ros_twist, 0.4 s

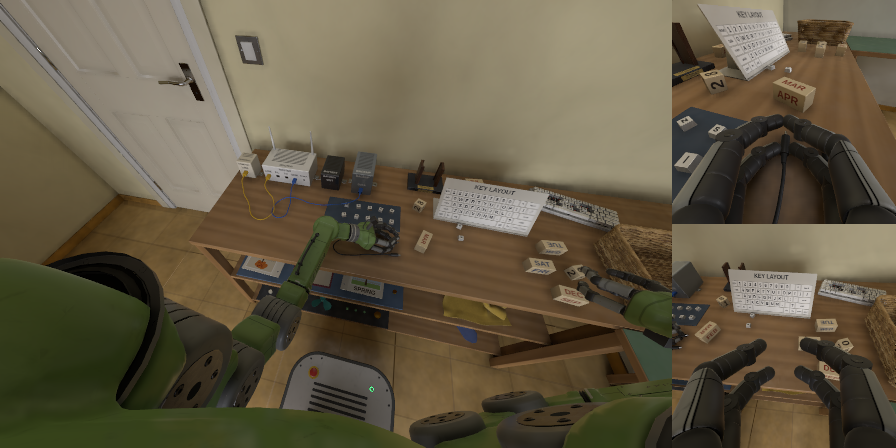R 428 -500 233, 79 11 -60, 13 -99 0, 36, tips 18 -26 147, 18 26 147, -18 20 147, -18 -19 147. L 574 -81 27, 30 -88 -38, -94 -33 0, 0, tips 18 5 146, 18 -8 146, -18 -11 147, -18 13 147. Base. Camera 104 16 702, 58 14 -80, 23 -97 0

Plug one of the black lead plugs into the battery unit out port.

right_twist: {linear: {x: 0.000, y: 0.000, z: 0.000}, angular: {x: 0.00, y: 0.00, z: 0.00}}
right_gripper: {position: 0.036}
right_thumb: {thumb_x: 0.000, thumb_y: 0.000, thumb_z: 0.000}
right_index: {index_x: 0.000, index_y: 0.000, index_z: 0.000}
right_middle: {middle_x: 0.000, middle_y: 0.000, middle_z: 0.000}
right_ring: {ring_x: 0.000, ring_y: 0.000, ring_z: 0.000}
left_twist: {linear: {x: 0.015, y: 0.047, z: 0.088}, angular: {x: 0.19, y: 0.07, z: 0.12}}
left_gripper: {position: 0.000}
left_thumb: {thumb_x: 0.000, thumb_y: 0.000, thumb_z: 0.000}
left_index: {index_x: 0.000, index_y: 0.000, index_z: 0.000}
left_middle: {middle_x: 0.000, middle_y: 0.000, middle_z: 0.000}
left_ring: {ring_x: 0.000, ring_y: 0.000, ring_z: 0.000}
cmd_vel: {linear: {x: 0.000, y: 0.000}, angular: {z: 0.000}}
